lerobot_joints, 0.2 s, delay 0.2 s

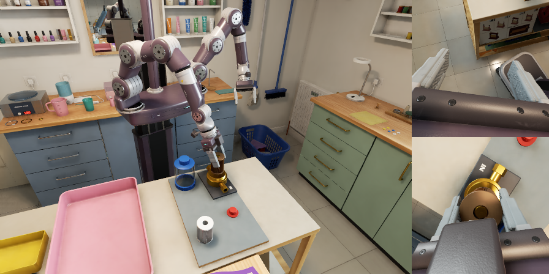R joints -25 25 41 88 1 3 -1, 481 11 1030, 36 17 -92, 44 -90 0, 58. L joints 79 37 -9 136 54 47 10, 238 414 1109, 54 -35 -77, -64 -76 -10, 94. Torso joints 862. Base. Camera 1068 -531 1654, -66 53 -54, 61 79 1
{"right_j1.pos": -25.3, "right_j2.pos": 24.7, "right_j3.pos": 40.9, "right_j4.pos": 88.3, "right_j5.pos": 0.6, "right_j6.pos": 2.8, "right_j7.pos": -1.2, "right_grip.pos": 62, "left_j1.pos": 79.5, "left_j2.pos": 37.4, "left_j3.pos": -8.8, "left_j4.pos": 136.2, "left_j5.pos": 53.5, "left_j6.pos": 47.4, "left_j7.pos": 10.1, "left_grip.pos": 100, "t1.pos": 862.1, "forward.pos": 0.0, "left.pos": 0.0, "turn_left.pos": 0.0}

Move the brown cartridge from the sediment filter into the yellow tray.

{"right_j1.pos": -25.2, "right_j2.pos": 14.6, "right_j3.pos": 35.9, "right_j4.pos": 92.3, "right_j5.pos": -0.9, "right_j6.pos": 13.9, "right_j7.pos": 0.5, "right_grip.pos": 59, "left_j1.pos": 79.4, "left_j2.pos": 37.5, "left_j3.pos": -8.8, "left_j4.pos": 136.2, "left_j5.pos": 53.6, "left_j6.pos": 47.4, "left_j7.pos": 10.0, "left_grip.pos": 100, "t1.pos": 862.4, "forward.pos": -0.1, "left.pos": 0.0, "turn_left.pos": 0.0}
